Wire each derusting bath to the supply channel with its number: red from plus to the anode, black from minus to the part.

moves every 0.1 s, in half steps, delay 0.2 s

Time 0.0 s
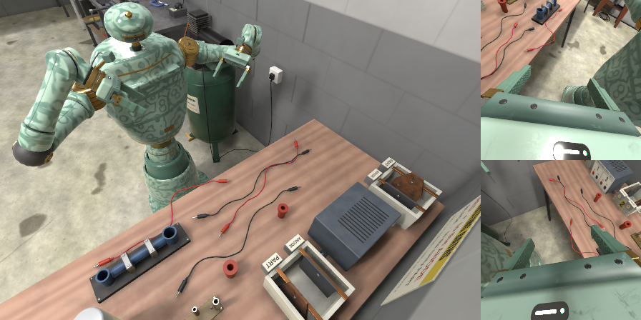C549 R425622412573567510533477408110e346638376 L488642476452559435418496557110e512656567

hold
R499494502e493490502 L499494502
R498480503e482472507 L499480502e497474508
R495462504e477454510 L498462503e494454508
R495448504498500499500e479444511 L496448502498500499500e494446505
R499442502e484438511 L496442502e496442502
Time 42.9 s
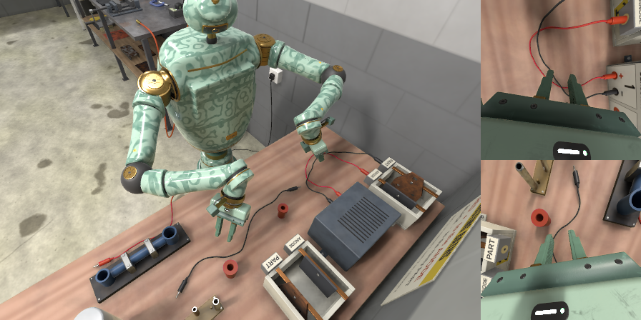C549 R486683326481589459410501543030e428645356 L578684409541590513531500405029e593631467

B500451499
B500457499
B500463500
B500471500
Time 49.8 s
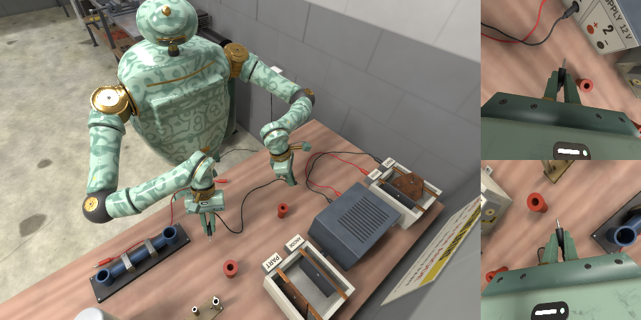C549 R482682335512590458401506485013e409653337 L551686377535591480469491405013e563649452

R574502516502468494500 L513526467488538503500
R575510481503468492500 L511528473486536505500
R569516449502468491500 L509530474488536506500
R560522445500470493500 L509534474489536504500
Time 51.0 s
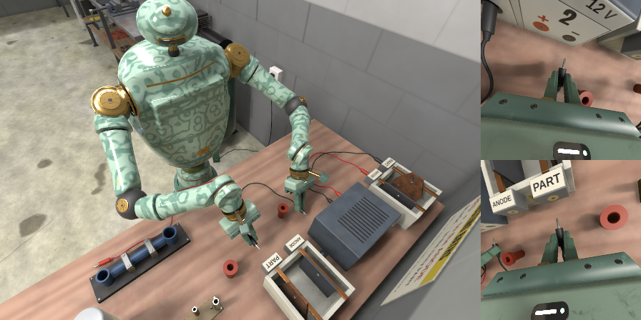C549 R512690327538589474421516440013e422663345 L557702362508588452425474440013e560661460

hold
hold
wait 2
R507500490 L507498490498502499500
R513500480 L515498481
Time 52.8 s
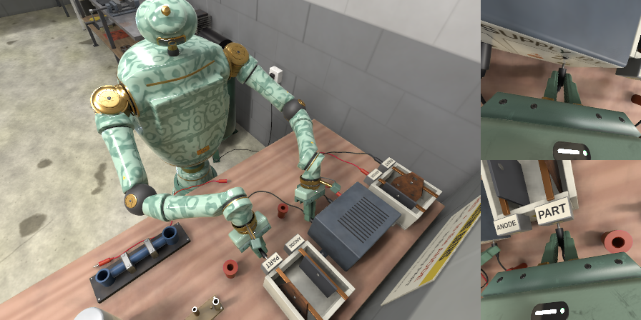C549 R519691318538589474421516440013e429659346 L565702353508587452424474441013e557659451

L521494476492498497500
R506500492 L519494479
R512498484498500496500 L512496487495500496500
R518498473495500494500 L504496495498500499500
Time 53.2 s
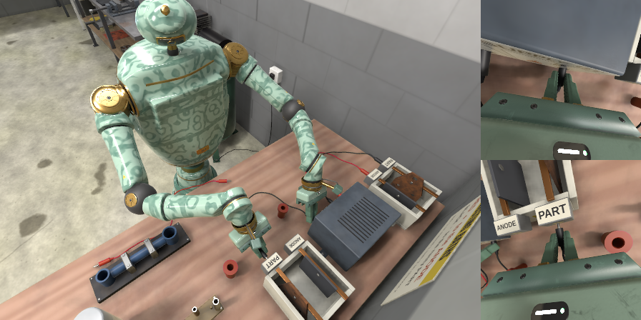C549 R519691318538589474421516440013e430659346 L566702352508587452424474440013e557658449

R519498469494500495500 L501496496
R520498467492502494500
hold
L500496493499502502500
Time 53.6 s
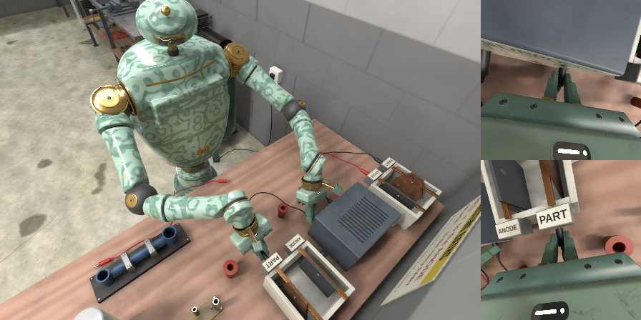C549 R520691316539589474422516440013e431658346 L566702352509587452424475440013e557658449

R508498483497502498500
R502498494498500499500
R502500497498500499500
hold
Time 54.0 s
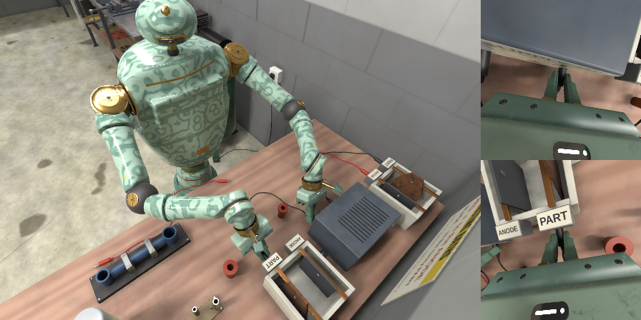C549 R520691316538589474422516440013e431658346 L566702352508587452424474440013e557658449

hold
R501500498 L501498498
R500500500500500500517 L500498500498500499517
hold
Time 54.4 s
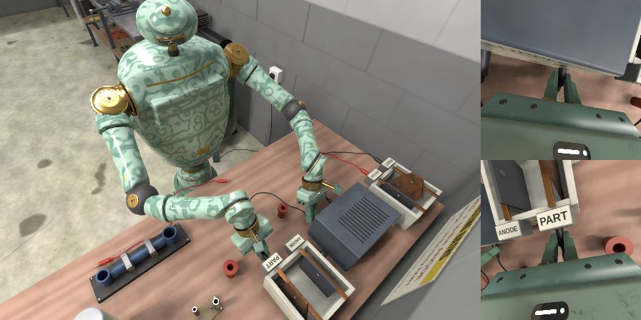C549 R520691316538589474422516440013e431658346 L566702352508587452424474440013e557658449

R500500500 L500498500
hold
R497494500 L499496502
R491478506 L498486509
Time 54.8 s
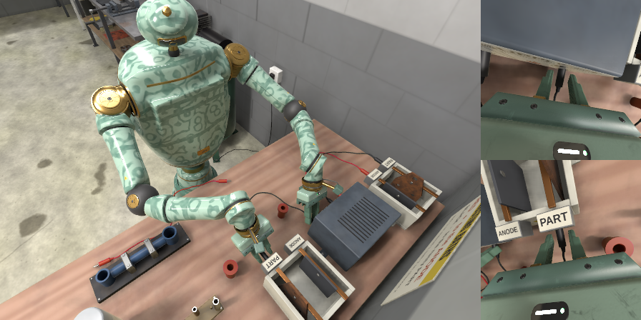C549 R520691315538589474422516440030e431658346 L566702351508587452424474440030e557658450

R479462511 L496474515
R461456515500506500500 L496460525
R442458514502516501500 L494450531500496500500
R431474508503526502500e456506489 L488444536503490500500
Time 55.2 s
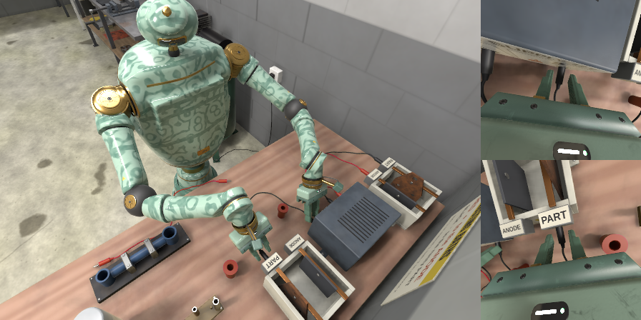C549 R518687317538589474422516440030e429657344 L566699353508587452424474440030e558657451

R424490505502532504500 L477446540506484499500
R413498502502536504500 L460460540506480499500
R402502501504538505500 L444476538508478499500
R396502501504538505500 L432488536508478499500
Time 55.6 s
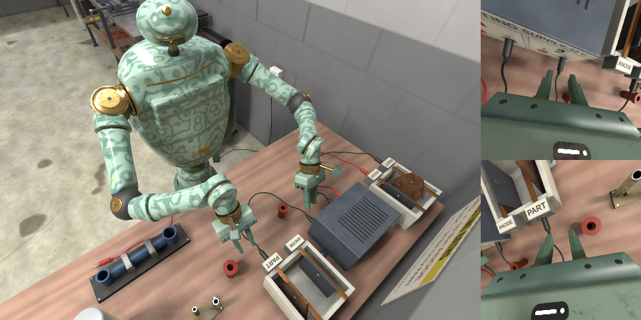C549 R505681319533589469413516454030e419658342 L563688360512588453428475435030e563653456

R395502503504538505500 L428494536508478499500
R396502504504538505500 L426498534506478499500
R396500504504538505500 L426498534506478499500
R396500504504538505500 L426498534507480500500
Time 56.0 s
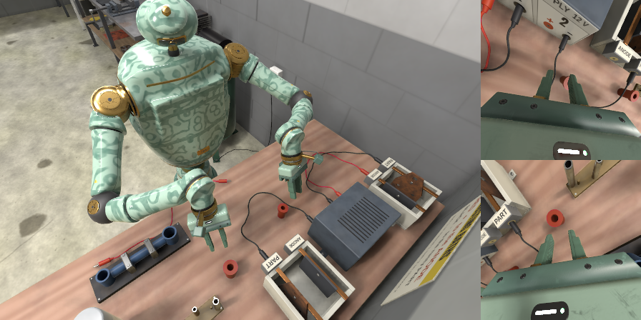C549 R483681319521590463403514480030e404657339 L550685368520590461439480423030e563651456

R396500504504538505500 L425500533508480499500
R396500504504538505500 L425502533508480499500
R396500504504538505500 L425504533507480500500
R396500504505540504500 L426508534507480500500e479478451
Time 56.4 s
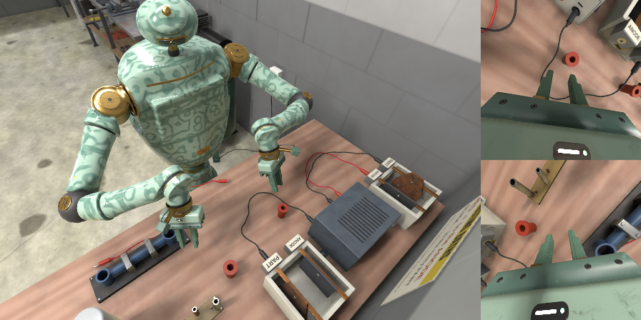C549 R459681320507592461401512511030e384649337 L532685376527591469453484413030e561648447

R395500506505538504500 L426510534507480498500
R397502507505538506500 L426514534507480498500
R400502507504538505500 L428516536507480500500
R409500504504538505500 L431520535507480500500
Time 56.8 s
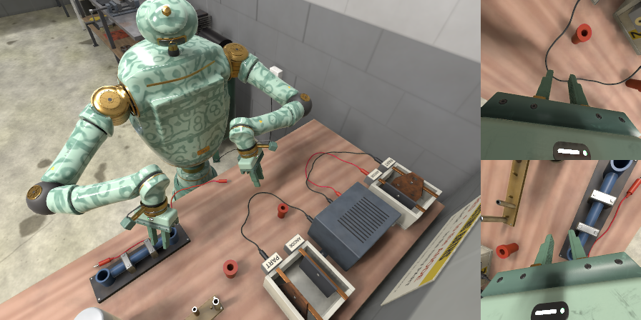C549 R440681321496593463407510535030e371643339 L518686382531592477465488407030e557644439

R414500505504538505500 L431522535507480500500
R416502504504536505500 L430524532506480499500e450482447
R416506504502532504500 L430526532506480499500e445492450
R414522500503528502500 L437522530507482500500e447492457
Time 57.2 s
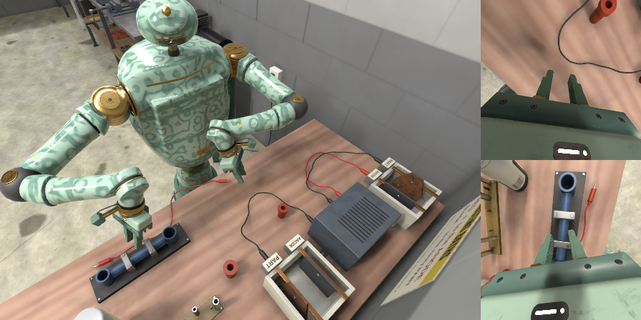C549 R418682322481593469422505562030e355633346 L501691390535593487481493402030e546636424

R415538496503526502500 L444520528507484500500e451496465
R435546496502526504500 L454516521504488501500
R460546497502528504500 L465512516503490500500
R474542498502524504500 L476508512503492500500
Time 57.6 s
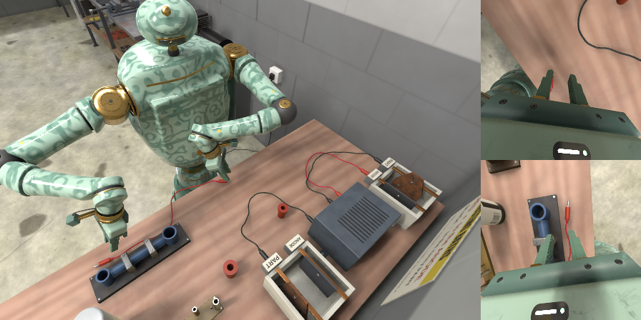C549 R402687322475593475435503576030e346626352 L489696396537593495493498400030e538635418

R483532499502516501500 L484504508502496501500
R492516501500508500500 L492502504e499530504
Le505552514
Le502556517
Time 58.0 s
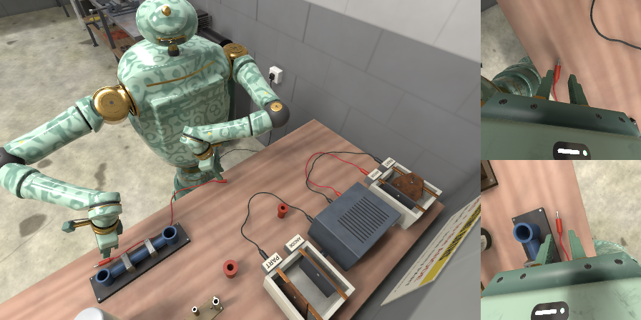C549 R395696322469593481448500586030e345627353 L484698398537593499498499400030e532634414

Le498552516
R499502502500502500500 L497500500e495544514
R496506502500504500500 L494502501500498500500e492526507
R494510501500504500500 L495502504e493508500
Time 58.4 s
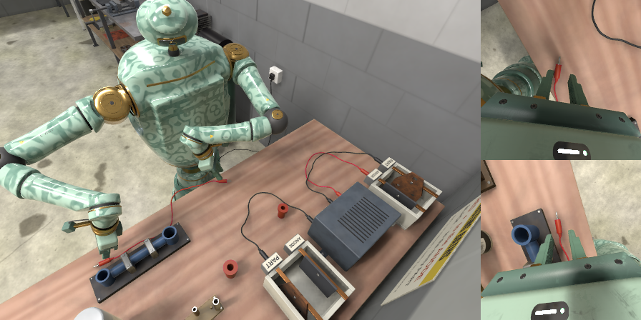C549 R395696322469593481449501586030e345627353 L483698399537593499498500400030e532647418

R496510499502504501500 L495502504
R497506500 L495500504500498500500
R499502502500502500500 L496500502
R499500502
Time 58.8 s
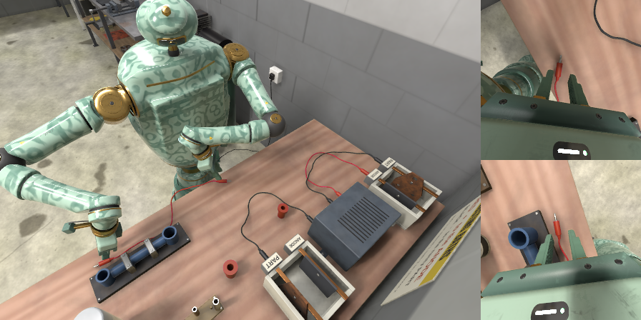C549 R394698322468593482452500588030e346628353 L482698399537593500499500400030e531649418

hold
hold
hold
Le499512504
Le497520508
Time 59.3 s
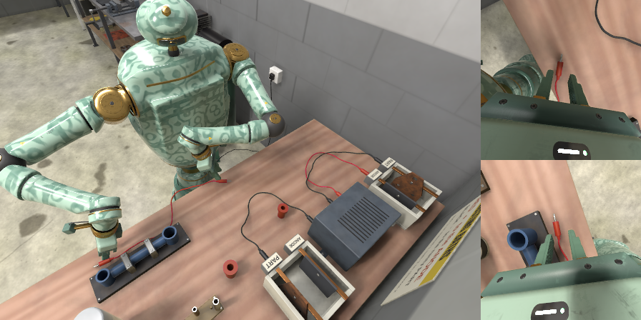C549 R394699322468593483453500588030e346628353 L482698399537593500500500400030e531648418

R498508499 L500508503
R495522494500502500500 L502524504500498500500
R492534491 L505536506500496500500
R489536492 L509538504
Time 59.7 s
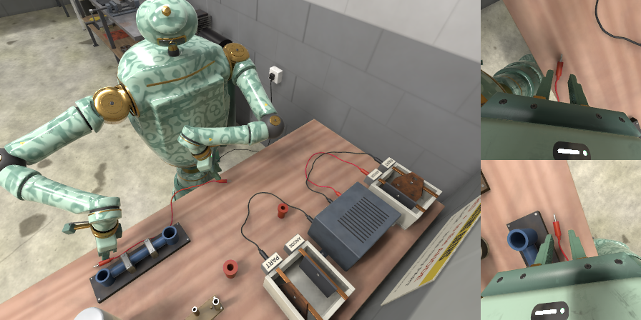C549 R393700321468593483453500588030e346628353 L482700399537593500500500400030e531653420

R488532496 L510536503
R488530496497500500500 L512532501e505522516
R491524496 L510524500e507510510
R495516496 L507516500e505504506
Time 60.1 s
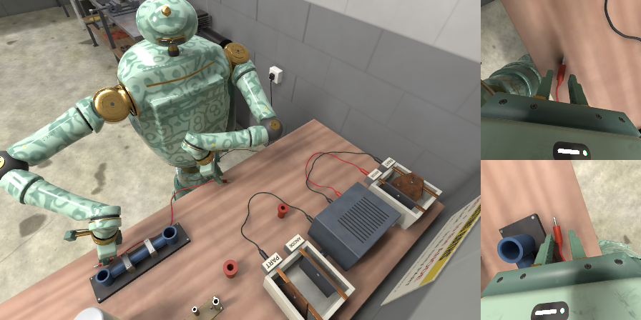C549 R391707320467593483454500589030e346630353 L484707400537593501502500400030e531659424

R497508500 L503510502
R497510500
R497510500502500501471 L502506501501500498470
hold
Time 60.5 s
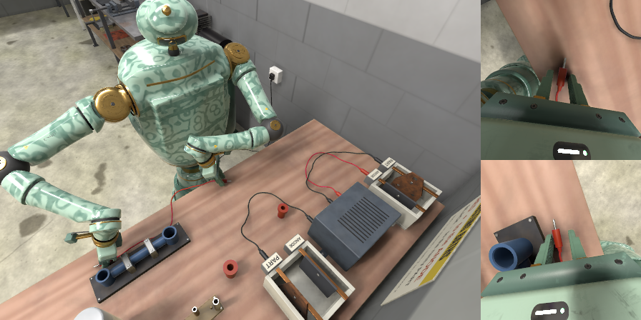C549 R390709319467593482453501589030e346630353 L485710400537593500502500400030e532660425

L503506500
hold
R499498502 L503496492
R499476502 L504476495e509464484
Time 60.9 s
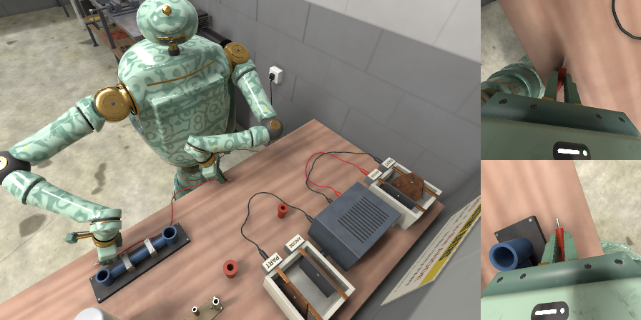C549 R390709319467593482453501588013e347631353 L485710401537593502502501400013e532660425

R508448509500496500500 L506450495497504500500e518432473
R524428521500488500500 L516432492500512500500e525412474
R540424530500480500500 L528428486503518500500e531410483
R547426533500476500500 L536428482501520498500e535412494
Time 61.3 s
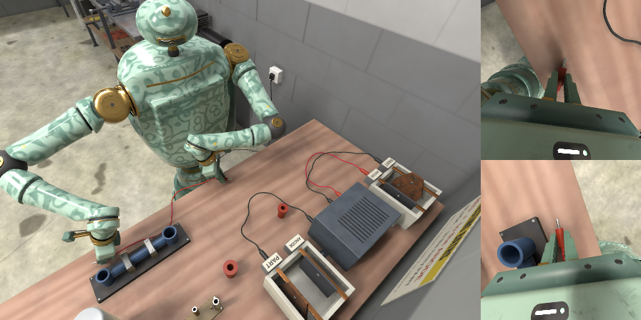C549 R391704319467593482452500588013e345628353 L486705399537593500500499400013e534652421

R543436533500476500500 L535438481500520500500e529430502
R534450528500480500500 L524452485500516500500
R524464521500486500500 L517466491500510500500
R516478512500492500500 L510478493500506500500
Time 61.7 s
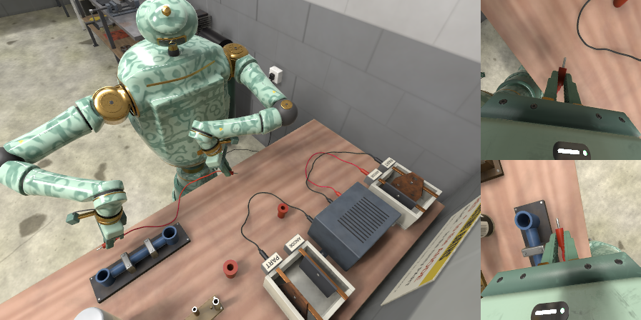C549 R400689326471593476439501579013e346626353 L493690396537593495486500401013e541635420

R511486506502496501500 L508486496501504498500
R506490505502498501500 L505492496
R505494504500498500500 L504494498500502500500
hold
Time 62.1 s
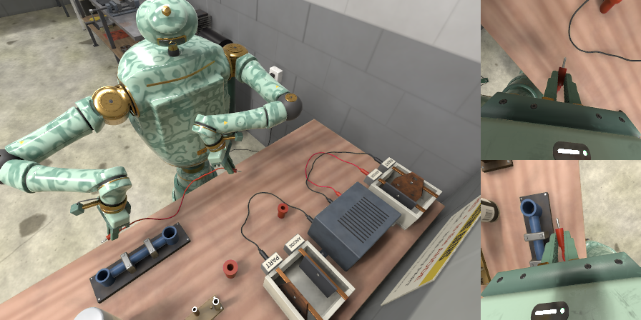C549 R404683329472593475433500574013e347627351 L495685394536593493480500402013e543631421

hold
hold
R521498506501494498500 L510500503498502499500
R547498511500486497500 L525500504497506500500
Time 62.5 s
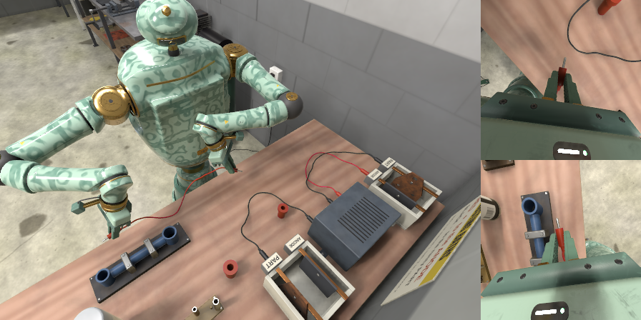C549 R404683330473593474432500574013e348627351 L496684394536593493479500402013e544630421

R575496517498480496500 L541500506498510503500
R593496523499474494500 L554500508498510503500e549510547
R604496529500470493500 L564500508496512502500
R607496531500468493500 L570500508496516502500
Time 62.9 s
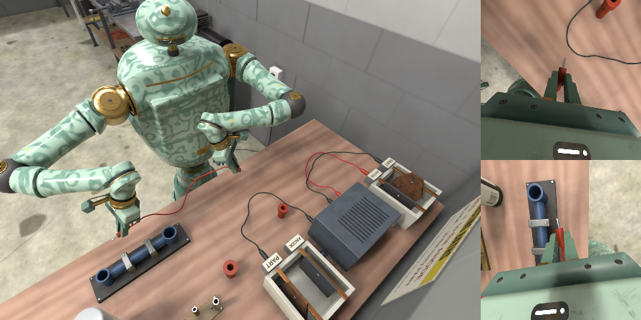C549 R413682332477593472426502567013e354633347 L501684394535593490475499403013e549632426

R611498536500468493500 L574500508496516502500
R611498539500468493500e601510466 L577500508496516502500
R607498541499468492500e598502474 L576500505496518502500
R603498543499468492500e599500482 L575500504493518502500
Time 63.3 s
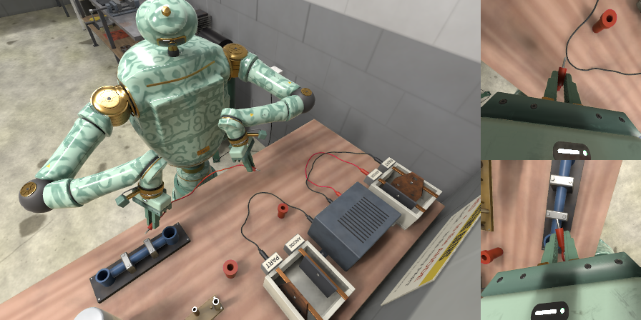C549 R439682339489594468411506546013e380641336 L517684396531593483464495407013e562641446

R603500546500468493500e598506489 L574500498493520502500
R605498544500468493500 L574500491493522502500
R605498544499468492500 L573500483494520501500e500536560
R605500544499468492500 L569500472496516502500e497528538
